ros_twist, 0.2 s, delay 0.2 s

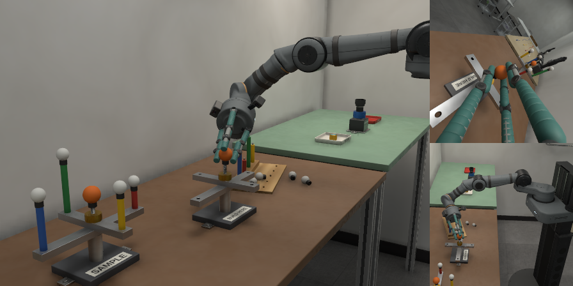R 642 105 961, -10 93 -35, -4 35 94, 31. Base. Camera 327 1143 1253, 30 -92 -24, -95 -31 0

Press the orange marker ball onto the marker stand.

twist: {linear: {x: -0.001, y: 0.002, z: -0.019}, angular: {x: 0.00, y: 0.00, z: 0.00}}
gripper: {position: 0.000}
cmd_vel: {linear: {x: 0.000, y: 0.000}, angular: {z: 0.00}}
